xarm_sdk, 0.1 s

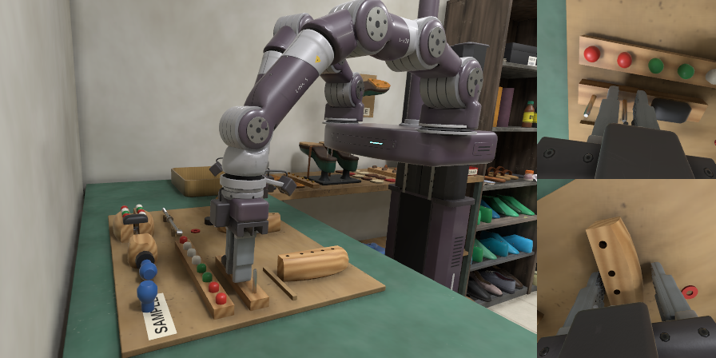R 458 8 32, -1 0 -100, 22 98 -1, 58. L 590 255 48, 4 0 -100, 0 -100 0, 20. Base. Camera 778 733 298, -43 -88 -19, -90 44 3
right.set_servo_cartesian([458.1, 8.2, 32.1, -179.6, -0.5, 167.4])
right.set_gripper_position(528)
left.set_servo_cartesian([589.9, 254.9, 48.0, 180.0, -2.1, 0.0])
left.set_gripper_position(184)
base.move(0.0, 0.0, 0.0)

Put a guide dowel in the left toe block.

right.set_servo_cartesian([456.8, 7.5, 30.9, -179.8, -0.1, 167.5])
right.set_gripper_position(187)
left.set_servo_cartesian([589.1, 254.8, 48.1, 180.0, -2.2, 0.0])
left.set_gripper_position(39)
base.move(0.1, 0.1, 0.0)
